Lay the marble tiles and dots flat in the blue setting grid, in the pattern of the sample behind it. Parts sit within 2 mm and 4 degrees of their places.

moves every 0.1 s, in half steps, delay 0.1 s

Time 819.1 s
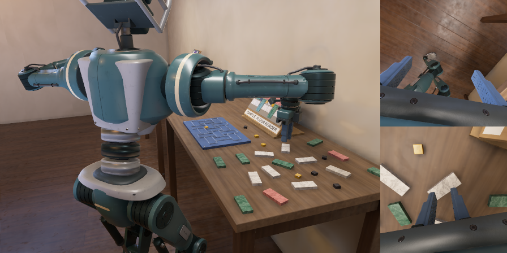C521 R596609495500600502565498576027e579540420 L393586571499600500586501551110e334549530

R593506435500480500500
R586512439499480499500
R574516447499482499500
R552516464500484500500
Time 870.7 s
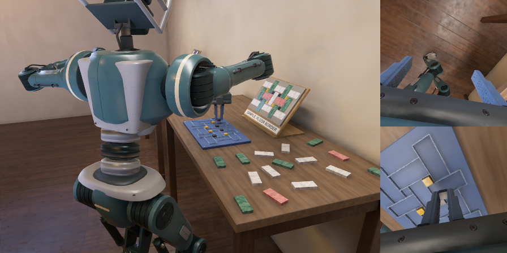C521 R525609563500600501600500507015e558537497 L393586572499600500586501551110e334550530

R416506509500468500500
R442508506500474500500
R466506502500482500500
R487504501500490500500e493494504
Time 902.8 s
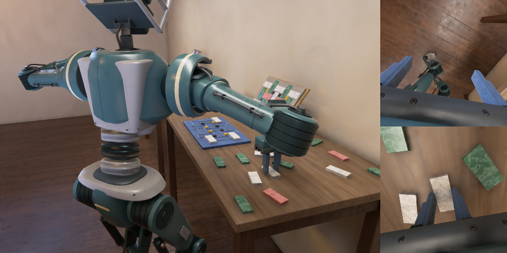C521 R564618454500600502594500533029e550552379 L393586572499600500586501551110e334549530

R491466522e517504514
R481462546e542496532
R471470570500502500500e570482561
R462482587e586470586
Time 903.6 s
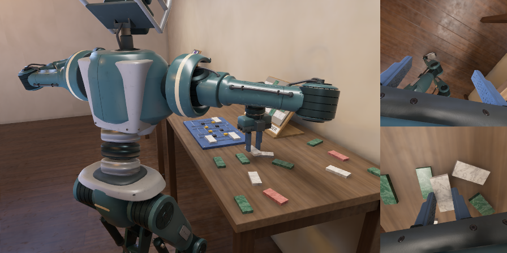C521 R551609482500600501595500531029e575542411 L393586572499600500586501551110e334549530

R448500592
R446500594e522458646
R446500591501502501500e508462637
R445498590
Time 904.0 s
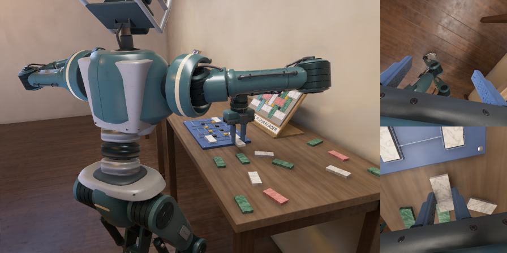C521 R540609501500600501595500530029e581533441 L393586572499600500586501551110e334549530

R443498588
R441500588
R441500585500502500500
R439500584
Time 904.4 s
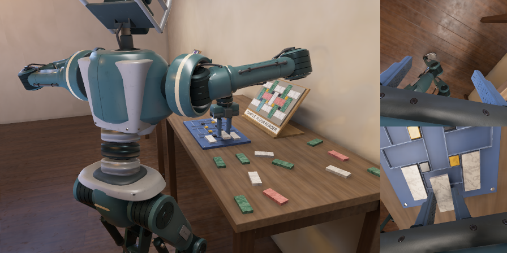C521 R528609519500600501596500529029e576531466 L393586572499600500586501551110e334549530

R438500582e456494595
R438500580501502501500
R444504574
R448506564
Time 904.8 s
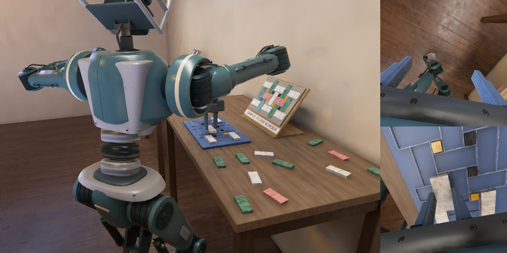C521 R515610536500600500596500528029e566531486 L393586572499600500586501551110e334549530

R464506543
R478504527
R491504511
hold
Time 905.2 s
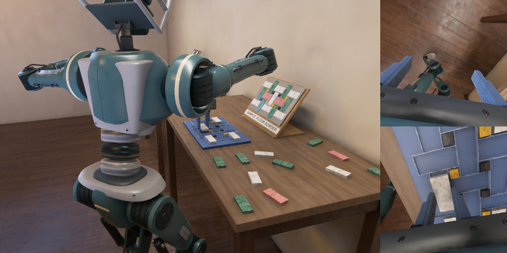C521 R510611542499600501596500528029e561533492 L393586572499600500586501551110e334549530

R501500501500502500500
hold
hold
R501508499
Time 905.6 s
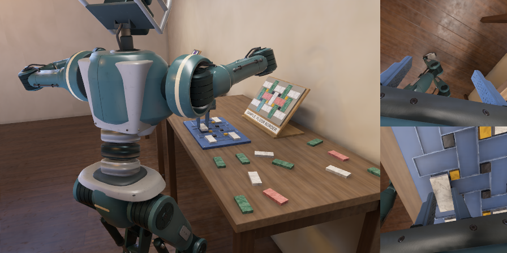C521 R510611543499600501596500527029e561533492 L393586572499600500586501551110e334549530

R501514499
R500518500
R499514501
R500510500
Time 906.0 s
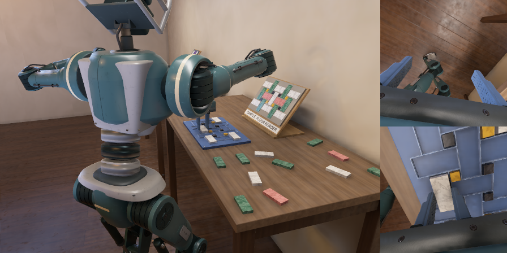C521 R510614543499600501596500527029e561535493 L393586572499600500586501551110e334549530

R500506500
hold
R500502500499500499510
R500500500499500499508
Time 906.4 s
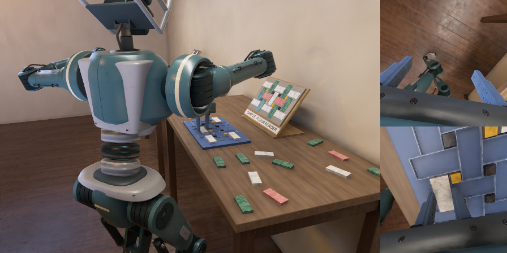C521 R510615543500600500596500527034e561535493 L393586572499600500586501551110e334549530

hold
R500500500
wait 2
R500490500
R503480497500498500504
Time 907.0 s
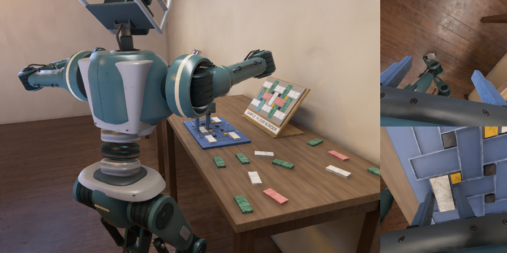C521 R510614543500600500596500527037e561535493 L393586572499600500586501551110e334549530

R517476480501494501500
R536480460501490501500
R556484440500486500500
R571490426500484500500e554484415
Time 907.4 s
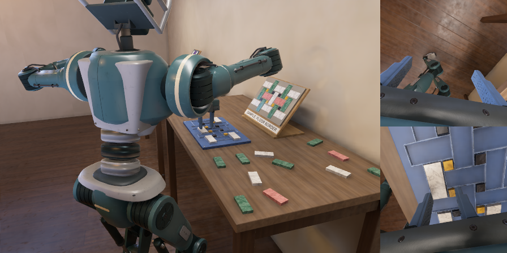C521 R517610535500600501594500534041e568532484 L393586572499600500586501551110e334549530

R578494416500482500500
R576498415500482500500
R578500416499482499500
R578500416499484499500
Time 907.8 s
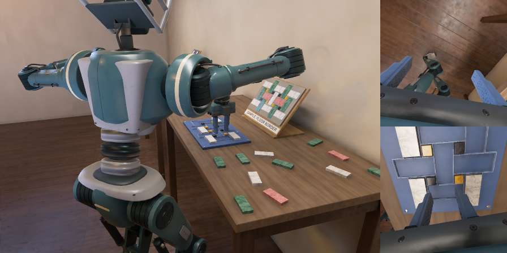C521 R533609517499600501589500546041e578531461 L393586572499600500586501551110e334549530

R578500416499484499500e522508379
R576500415499484499500e512512371
R576500415500482500500e501520366
R578500414500482500500
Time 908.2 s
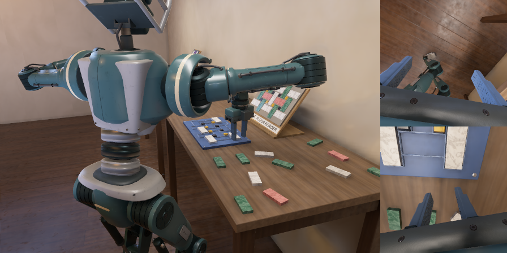C521 R549609500499600502583499556041e581535434 L393586572499600500586501551110e334549530

R578500414499482499500
R575502414497484500500
R576504415497484500500
R576506415499484499500
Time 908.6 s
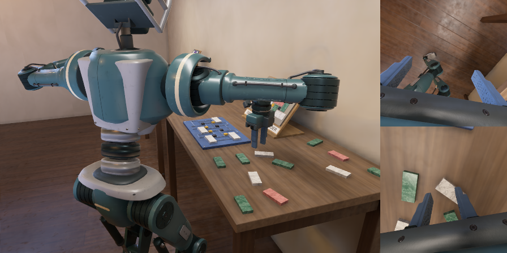C521 R565610482499600502575499566041e574543407 L393586572499600500586501551110e334549530

R571512421499482499500e449540416
R559516432499482499500e456534437
R542516454500486500500
R526514472500490500500
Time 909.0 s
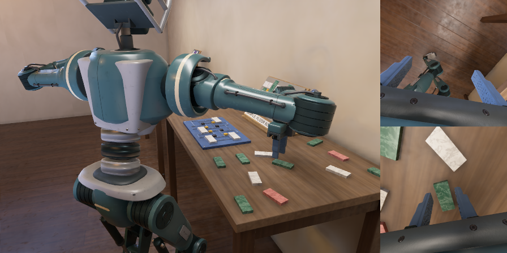C521 R577613468500600503567498574041e564550393 L393586571499600500586501551110e334549530

R511508489
R504502496
hold
hold
R499510501
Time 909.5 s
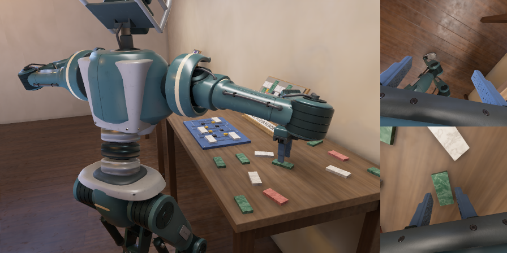C521 R579614467500600503565498576041e563550392 L393586572499600500586501551110e334549530

R499518501
R500520500
R500518500
R500512500
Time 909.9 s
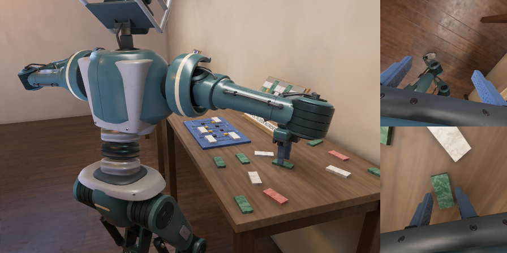C521 R578617467500600503565498576041e564549392 L393586572499600500586501551110e334549530

R499508501
hold
hold
hold
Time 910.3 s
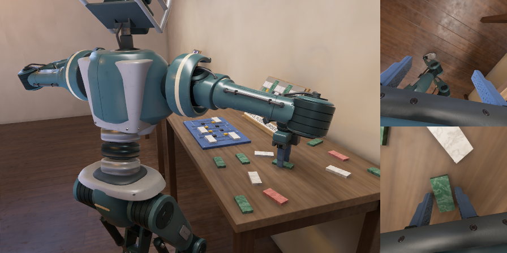C521 R578618467500600503565498576041e564549393 L393586572499600500586501551110e334549530

R500500500497500500460
hold
R500500500500500500500
hold
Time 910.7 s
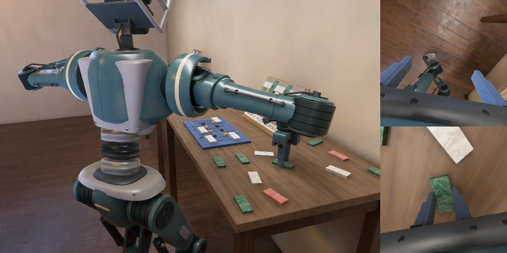C521 R578618467500600502565499576029e565549393 L393586572499600500586501551110e334549530

hold
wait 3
R500490500
R499478501500498500500
R484466518500488500500
